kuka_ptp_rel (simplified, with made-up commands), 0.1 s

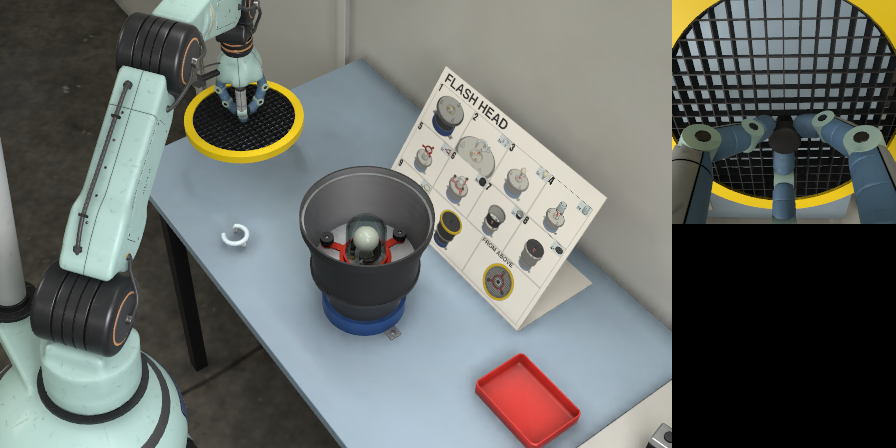R joints -41 41 71 -6 62 -17, 449 395 176, -1 -1 -100, 49 87 -1, 18, tips 0 -16 146, 15 9 146, -16 9 146. Torso joints 271. Base. Camera -181 -851 1408, 37 55 -75, 83 -56 0

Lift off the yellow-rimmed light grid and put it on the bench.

PTP_REL {A1 -0.29, A2 2.52, A3 -0.78, A4 -0.15, A5 -1.71, A6 0.53}
GRIP(32.2)
